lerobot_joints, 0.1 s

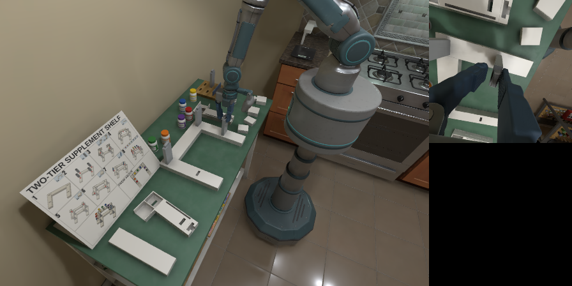R joints -29 48 120 1 11 -64, 420 218 130, -1 0 -100, -100 -3 1, 26. Torso joints 434. Base. Camera 115 1016 844, 29 -63 -72, -89 -45 4
{"j1.pos": -29.1, "j2.pos": 48.5, "j3.pos": 120.1, "j4.pos": 1.4, "j5.pos": 11.4, "j6.pos": -64.0, "grip.pos": 29, "t1.pos": 434.3, "forward.pos": 0.0, "left.pos": 0.0, "turn_left.pos": 0.0}

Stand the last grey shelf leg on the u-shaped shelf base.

{"j1.pos": -27.6, "j2.pos": 42.8, "j3.pos": 121.4, "j4.pos": 1.1, "j5.pos": 15.9, "j6.pos": -65.1, "grip.pos": 29, "t1.pos": 434.3, "forward.pos": 0.0, "left.pos": 0.0, "turn_left.pos": 0.0}
